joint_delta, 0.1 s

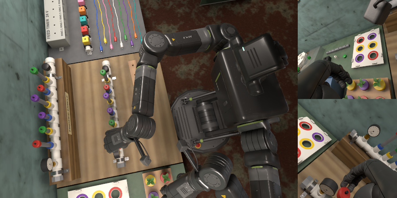R joints 114 -4 -86 70 69 -83 67, 570 134 186, 0 0 -100, 99 14 0, 18, tips 15 30 124, 24 63 126, 6 63 125, -10 41 57, -22 41 52. L joints 140 66 -91 127 88 -108 85, 397 301 258, 0 0 -100, -86 -50 0, 40, tips 15 -19 124, 24 -74 125, 6 -75 126, -10 -40 66, -21 -39 59. Torso joints 181. Base. Camera 464 193 991, -6 -27 -96, -98 19 0

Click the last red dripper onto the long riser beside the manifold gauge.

R508538502502497468522485t503519494i498489497m500493497r500502499l501500500 L500500500500500500500501t500500500i500500500m500500500r500500500l500500500 B500500500
